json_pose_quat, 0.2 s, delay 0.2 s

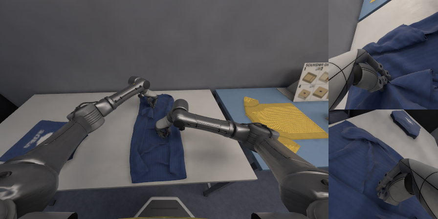R 504 0 29, 0 -14 -99, -3 99 -14, 0, tips 18 46 133, 26 56 136, 6 54 135, -11 55 131. L 759 97 32, -5 13 -99, -37 92 14, 0, tips 20 -56 131, 29 -59 137, 5 -41 129, -11 -52 131. Base. Head 0 46. Camera 137 0 645, 69 0 -72, 0 -100 0
{"right": {"position": [0.504, 0.000, 0.029], "rotation": [0.000, 0.016, -0.997, 0.070], "gripper": 0.000, "thumb": [0.018, 0.046, 0.133], "index": [0.026, 0.056, 0.136], "middle": [0.006, 0.054, 0.135], "ring": [-0.011, 0.055, 0.131]}, "left": {"position": [0.759, 0.097, 0.032], "rotation": [0.015, 0.190, -0.979, -0.068], "gripper": 0.000, "thumb": [0.020, -0.056, 0.131], "index": [0.029, -0.059, 0.137], "middle": [0.005, -0.041, 0.129], "ring": [-0.011, -0.052, 0.131]}, "base": [0.000, 0.000, 0.000], "head": [0.002, 0.804]}

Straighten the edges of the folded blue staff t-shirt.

{"right": {"position": [0.500, -0.013, 0.035], "rotation": [0.001, 0.016, -0.999, 0.052], "gripper": 0.041, "thumb": [0.014, 0.022, 0.134], "index": [0.026, 0.080, 0.136], "middle": [0.006, 0.077, 0.135], "ring": [-0.011, 0.075, 0.131]}, "left": {"thumb": [0.023, -0.082, 0.115], "index": [0.018, -0.030, 0.123], "middle": [0.005, -0.040, 0.129]}, "head": [0.003, 0.804]}
